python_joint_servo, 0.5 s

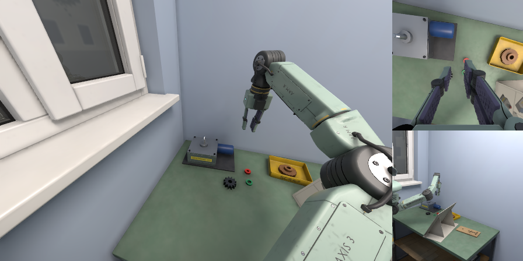R joints 45 111 -69 73 -75 108 24, 792 -37 258, 10 5 -99, 20 -98 -3, 24. Torso joints 603. Base. Camera 242 27 536, 82 26 -51, 30 -95 0
arm.servo_j([0.781, 1.940, -1.213, 1.275, -1.314, 1.890, 0.411])
arm.gripper.move(0.024)
torso.move(0.603)
base.move(0.000, 0.000, 0.000)

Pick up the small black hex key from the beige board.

arm.servo_j([1.005, 2.015, -1.106, 1.343, -1.231, 1.936, 0.673])
